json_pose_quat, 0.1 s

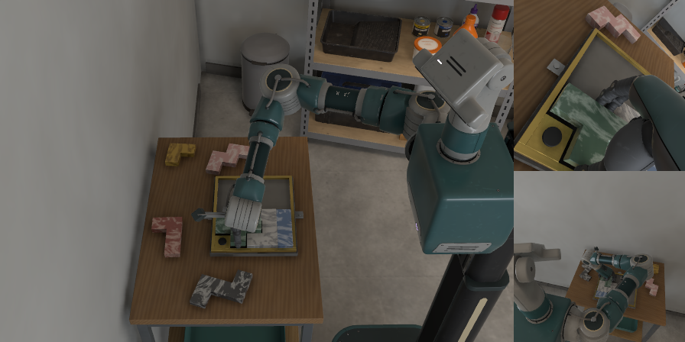R 486 -128 44, 2 0 -100, 0 -100 0, 74, tips 15 3 125, 23 92 126, 6 92 125, -10 42 56, -22 42 51. Base. Camera 438 767 1241, 0 -68 -74, -100 1 -1
{"arm": {"position": [0.486, -0.128, 0.044], "rotation": [0.001, -1.000, 0.001, -0.009], "gripper": 0.074, "thumb": [0.015, 0.003, 0.125], "index": [0.023, 0.092, 0.126], "middle": [0.006, 0.092, 0.125], "ring": [-0.010, 0.042, 0.056], "little": [-0.022, 0.042, 0.051]}, "base": [0.000, 0.000, 0.000]}

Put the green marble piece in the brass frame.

{"arm": {"position": [0.486, -0.128, 0.043], "rotation": [0.000, -1.000, 0.001, -0.009], "gripper": 0.059, "thumb": [0.015, 0.024, 0.124], "index": [0.023, 0.083, 0.126], "middle": [0.006, 0.082, 0.125]}}
